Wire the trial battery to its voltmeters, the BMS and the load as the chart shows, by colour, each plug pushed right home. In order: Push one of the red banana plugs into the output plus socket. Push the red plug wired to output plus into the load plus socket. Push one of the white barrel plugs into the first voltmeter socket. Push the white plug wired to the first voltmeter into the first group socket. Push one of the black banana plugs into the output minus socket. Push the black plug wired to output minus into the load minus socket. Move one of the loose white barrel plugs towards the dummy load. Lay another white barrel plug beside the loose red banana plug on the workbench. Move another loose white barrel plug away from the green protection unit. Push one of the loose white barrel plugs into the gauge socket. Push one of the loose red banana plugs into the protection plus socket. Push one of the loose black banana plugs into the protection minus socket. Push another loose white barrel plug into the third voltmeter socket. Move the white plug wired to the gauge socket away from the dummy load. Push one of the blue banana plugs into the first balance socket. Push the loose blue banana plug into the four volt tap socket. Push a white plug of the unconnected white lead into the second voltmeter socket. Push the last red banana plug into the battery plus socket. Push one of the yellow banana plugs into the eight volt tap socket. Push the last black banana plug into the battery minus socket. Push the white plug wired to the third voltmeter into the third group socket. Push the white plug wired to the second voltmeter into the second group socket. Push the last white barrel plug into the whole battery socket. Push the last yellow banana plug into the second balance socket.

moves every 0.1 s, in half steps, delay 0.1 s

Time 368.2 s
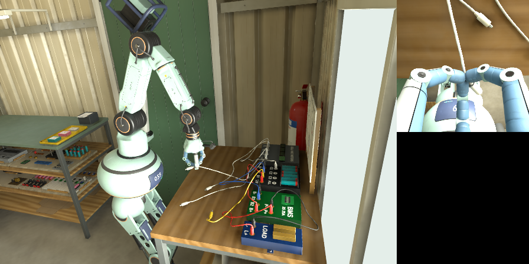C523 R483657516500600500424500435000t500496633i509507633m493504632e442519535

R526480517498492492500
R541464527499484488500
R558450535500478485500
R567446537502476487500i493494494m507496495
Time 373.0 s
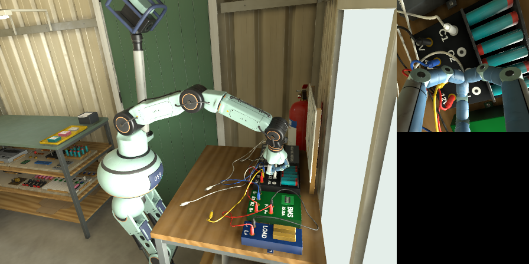C523 R569661503507596529533525409000t500495633i509505632m492503632e489573517

R499510502473496506500i494497497m506497497
R498510501485476505500i493496496m507497496
R499512498494454502500t500506496i492496495
R499516496498444501500t500507496i491495495m508496495
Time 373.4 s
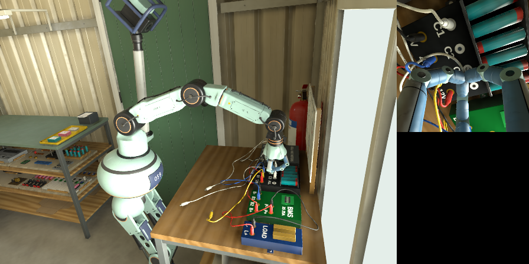C523 R569661503502599514544512411000t500496633i509505632m493504632e490572521

R497516497501442502500t500507495m509496494
R498516499501442502500t500508495i490494494m510495494
R499518498501444502500
R501520498501444502500t500509495i489494494m511495493
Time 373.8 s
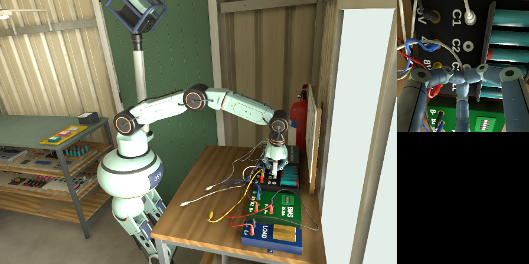C523 R568662502496599513577511438000t500496632i508505631m492503632e492577521

R501520498501442502500t500509494i489494493m512495492
R500522500501442502500t500510493m513494491
R500522500501446502500i488493492
R500522500501466502500t500511493m514494491
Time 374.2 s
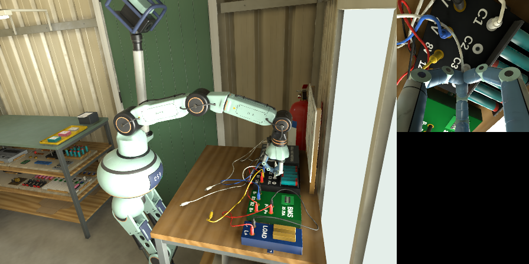C523 R568663501491599509596511475000t500496632i508504631m492503631e494582521

Rm514493490
Ri487493492
hold
hold
hold
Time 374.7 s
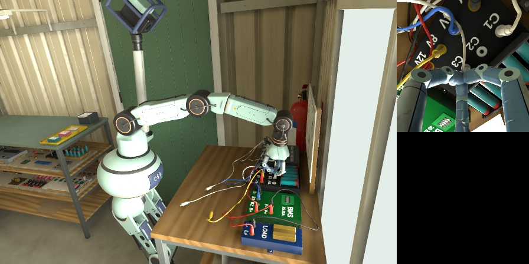C523 R568663501490599508598511485000t500496632i508504631m492503631e494583522

hold
hold
R502522501
R504524501
